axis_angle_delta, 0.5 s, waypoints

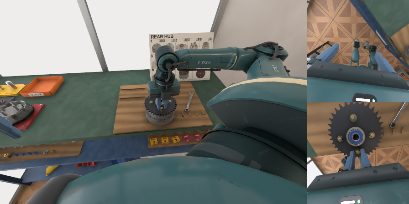R 326 -278 123, 0 0 -100, -47 -88 0, 18. L 377 177 261, 0 0 -100, 0 -100 0, 110. Base. Head -38 47. Camera 92 -49 490, 54 -42 -73, -61 -79 0

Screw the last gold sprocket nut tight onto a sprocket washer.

right position: 0.0 0.0 -1.0; rotation: 0.00 0.00 1.00 24.5
left position: 0.0 0.0 0.0
base: 0.0 0.0 0.0
head: 0.2 0.0
